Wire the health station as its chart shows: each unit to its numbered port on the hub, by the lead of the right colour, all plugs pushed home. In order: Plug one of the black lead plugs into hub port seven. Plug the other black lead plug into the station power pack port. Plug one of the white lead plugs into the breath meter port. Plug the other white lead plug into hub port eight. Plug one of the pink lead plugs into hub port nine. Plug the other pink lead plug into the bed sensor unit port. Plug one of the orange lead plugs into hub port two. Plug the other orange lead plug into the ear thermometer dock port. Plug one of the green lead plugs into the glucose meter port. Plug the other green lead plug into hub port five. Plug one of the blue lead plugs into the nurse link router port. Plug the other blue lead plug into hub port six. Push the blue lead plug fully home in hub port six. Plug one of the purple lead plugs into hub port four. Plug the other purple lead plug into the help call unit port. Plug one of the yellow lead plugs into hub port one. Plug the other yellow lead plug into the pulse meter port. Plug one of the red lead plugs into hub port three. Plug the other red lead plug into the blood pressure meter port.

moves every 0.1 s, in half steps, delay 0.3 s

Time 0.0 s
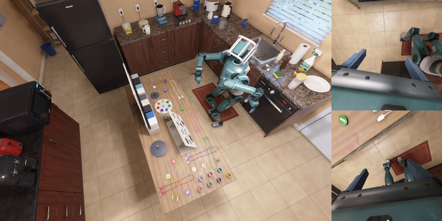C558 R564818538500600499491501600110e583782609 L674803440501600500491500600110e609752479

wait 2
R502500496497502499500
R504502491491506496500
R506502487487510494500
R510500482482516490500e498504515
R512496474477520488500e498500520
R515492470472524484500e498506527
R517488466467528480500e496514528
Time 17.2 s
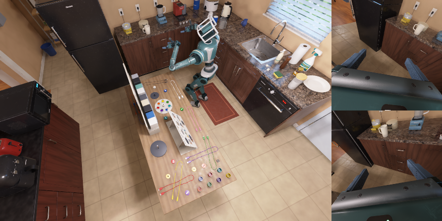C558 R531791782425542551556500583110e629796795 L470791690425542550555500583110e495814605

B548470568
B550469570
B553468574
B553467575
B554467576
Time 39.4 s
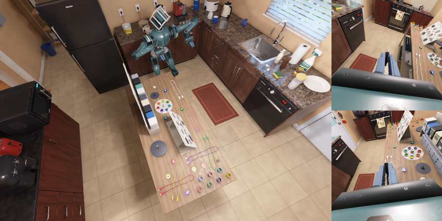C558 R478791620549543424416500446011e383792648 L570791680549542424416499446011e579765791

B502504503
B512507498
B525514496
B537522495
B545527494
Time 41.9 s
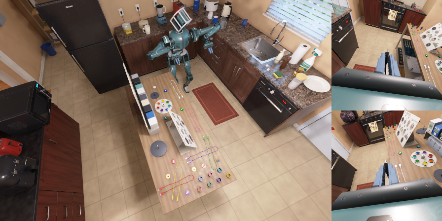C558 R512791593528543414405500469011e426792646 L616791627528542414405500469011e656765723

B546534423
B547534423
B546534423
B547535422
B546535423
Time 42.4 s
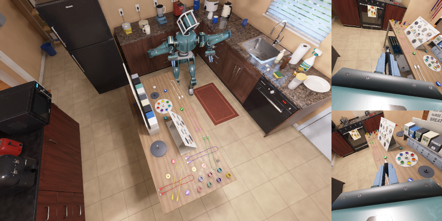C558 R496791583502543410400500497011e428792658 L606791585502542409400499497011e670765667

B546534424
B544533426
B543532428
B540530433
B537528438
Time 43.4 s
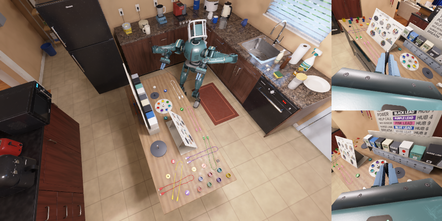C558 R459791577455543422413500550011e440792676 L555791522455542421413500550011e653765560

B517514472
B512510479
B508506486
B504503493
hold
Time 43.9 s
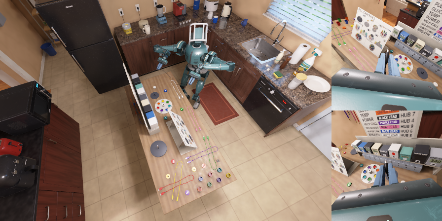C558 R450791578445543429421500561011e444792679 L537791511444542429421500561011e641765537

hold
hold
hold
hold
hold
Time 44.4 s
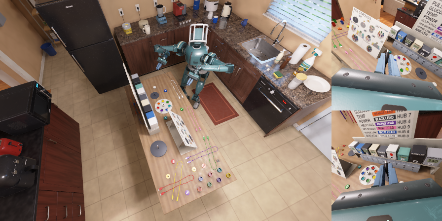C558 R449791579443543430422500563011e445792680 L535791510443542430422500563011e640765535

hold
hold
hold
R494514494502504499500 L489494505498502501500
R486534488505510497500 L473486509497506502500
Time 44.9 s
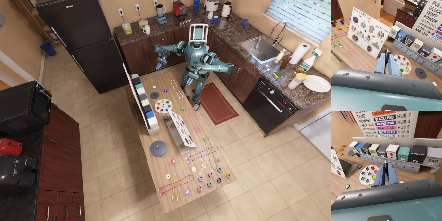C558 R449791579443543430422500563011e445792680 L535791510443542430422500563011e640765535

R471562475508518493500 L448474515495510503500
R461584467508524490500 L428464520494516506500
R458598462510528489500 L417458525492518507500e442470498
R457602460512528488500 L414456529492518507500e440468501
R456604459511528487500 L413454530492518510500e440474501
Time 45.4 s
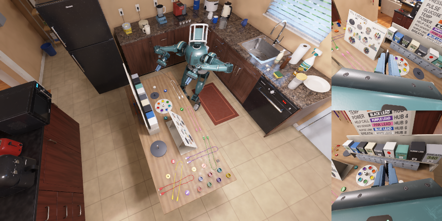C558 R445801575438548438429500570011e445797672 L526787513438539432426500567011e632761534

R456606459510530485500 L413454530492520510500e440482501
R457604460508528486500 L414454529494520509500e442484505
R457602460508524486500 L416456527494518509500e442486505
R456604461507518484500 L419458528495518510500e443490506
R456604461505512485500 L425460527495516510500
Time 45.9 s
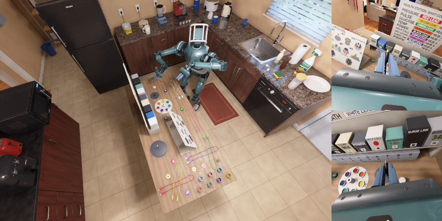C558 R432830563431562462451500587011e448806654 L502775520424530442439500579011e615754535

R458600465506504487500e523528458 L435464523495514508500
R460588468504500488500e522520463 L446470519497514507500
R470562478 L468482512
R484536489 L489492505
R492512495499498498500 L500496500498500501500
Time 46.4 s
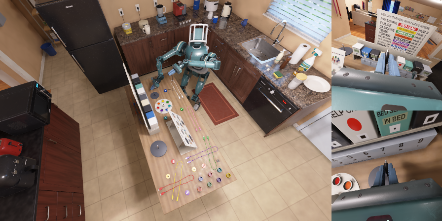C558 R420858553436573475463499593011e455815641 L481764527414521453451500587011e601752537

hold
hold
L500502500
R497500499
R486508497
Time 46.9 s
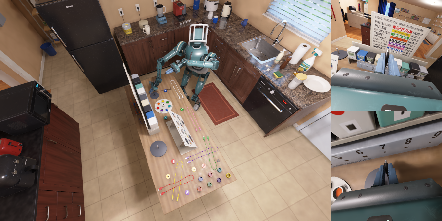C558 R417865551438574475462500592011e456816639 L479762528413519454454500589011e600752537

R477516493
R474514492
R475504489
R480498491
R487498494
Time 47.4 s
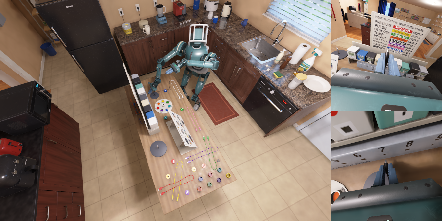C558 R413868549438575475462500592011e458817637 L478762528413519454453500589011e600752537

R488500496
R488500496
R488498496
R487498494
R484498493
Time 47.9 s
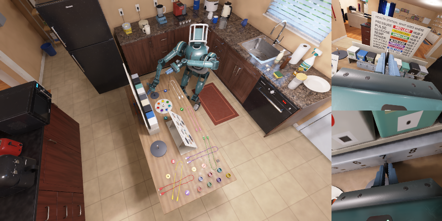C558 R409868548439575475462500592011e459816634 L479762528413519454453500589011e600752537

R481498493
hold
R488498496
R488498496498500504500
hold
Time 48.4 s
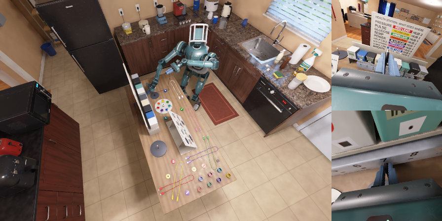C558 R407868547439575475462500593011e460816632 L479762528413519454454500589011e600752537

hold
hold
R493498497
R497498499499500503514
R499498498499500503510
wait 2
R501500502
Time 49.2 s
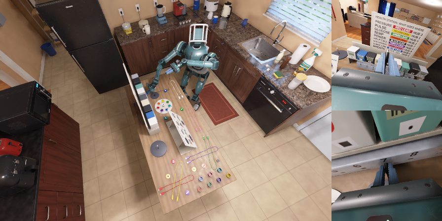C558 R407868547438575475463500593021e460816632 L478762528413519454453500589011e600752537

R507492503
R513480506
R523460512 L500498500
R534440517498500501500e474476534 L499498498
R541420525498500504500e469466542 L501496497
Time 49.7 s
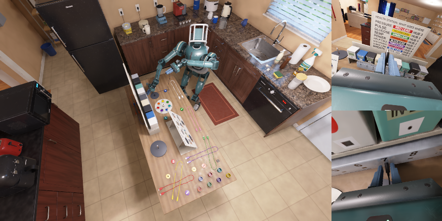C558 R409866547438574475462500593021e459816634 L479762528413519454454500589011e600752537

R545408531498500504500 L501496495
R546402538499498505500 L500494493
R544398539498496508500 L500494493
R543400544496490509500 L500494493
R542400550494484513500e477462558 L502492492
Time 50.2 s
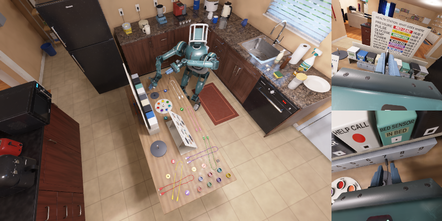C558 R420843555435571473461500592021e451808645 L479761527413519454453500589011e600752537

R539402553493478516500 L500492493
R537406557492472517500 L501492490
R536406560488468519500 L500492488
R537406562485466518500 L499492491
R536410560484466517500 L500492493
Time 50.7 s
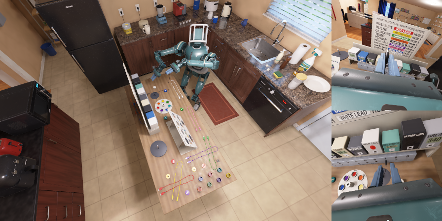C558 R431816569433560456446500584021e445799663 L479760525413519454454500589011e601752537

R535418554486468516500e508474598 L499492491
R527438540490476511500 L500494493
R516462526492486507500 L501498495
R506482510
hold
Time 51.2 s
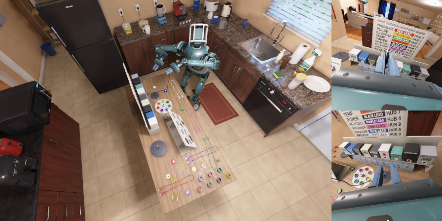C558 R440793584441543431424500565021e446793689 L479757522413519454454500589011e601751537

hold
hold
hold
B500502493
B502505480
B503509465
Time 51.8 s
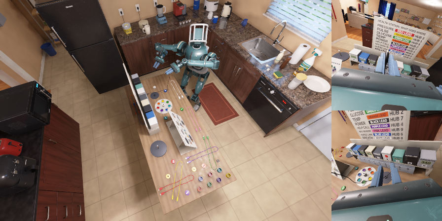C558 R441791586442541429422500563021e447793691 L479757522413519454453500589011e601751537

B505512453
B506515443
B507517436
B507518430
B507518428
